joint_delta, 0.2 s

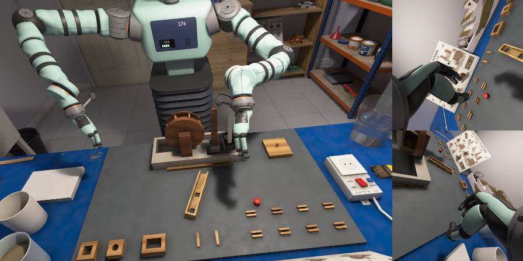R joints 96 84 -115 108 97 -20 12, 500 -300 150, 0 0 -100, 82 57 0, 21, tips 13 16 91, 14 62 91, 5 37 62. L joints 61 45 -46 92 54 -81 56, 640 180 198, 24 20 -95, -94 29 -18, 33, tips 13 -16 104, 18 -62 105, 3 -63 105. Torso joints 252. Base. Camera 1053 46 650, -75 0 -66, 7 100 -7

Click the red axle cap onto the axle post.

R500500500500501500499501t500500500m500500500 L492449503346493582482499t500501500i500500500m500500500
